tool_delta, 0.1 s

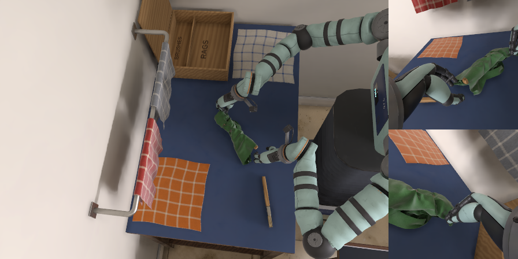R 7 1300 616, 1 100 0, -100 1 -5, 0, tips 9 36 105, 18 35 103, 5 46 108. L 138 1280 432, -12 86 50, 88 -14 45, 30, tips 13 -18 104, 17 -61 105, 3 -61 105. Base. Camera 1364, -8 92 38, 100 9 0

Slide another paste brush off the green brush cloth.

R500500499t506522491i498493496m499488494 L497503513502512508499t500500500i500500500m500501500 B500500500
